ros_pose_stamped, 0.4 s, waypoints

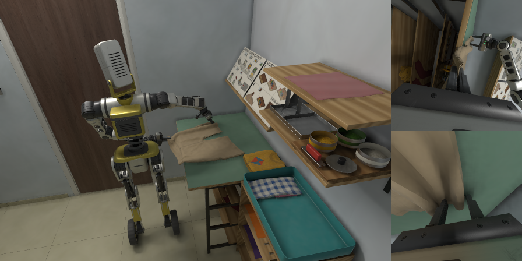R 402 -655 801, 7 -49 -87, 99 14 0, 44. L 263 -247 792, 19 -95 -24, -1 -25 97, 3. Base. Camera -1302 -157 1826, 83 -17 -53, -23 -97 -5
right_pose: {position: {x: 0.4021, y: -0.6548, z: 0.8009}, orientation: {x: 0.634, y: 0.730, z: -0.167, w: 0.195}}
right_gripper: {position: 0.0440}
left_pose: {position: {x: 0.2632, y: -0.2472, z: 0.7917}, orientation: {x: 0.787, y: 0.055, z: 0.079, w: 0.609}}
left_gripper: {position: 0.0034}
base: {forward: 0.0000, left: 0.0000, turn_left: 0.000}

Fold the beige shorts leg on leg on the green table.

right_pose: {position: {x: 0.4035, y: -0.6546, z: 0.8009}, orientation: {x: 0.633, y: 0.730, z: -0.167, w: 0.194}}
right_gripper: {position: 0.0345}
left_pose: {position: {x: 0.2632, y: -0.2472, z: 0.7919}, orientation: {x: 0.787, y: 0.055, z: 0.079, w: 0.610}}
left_gripper: {position: 0.0049}
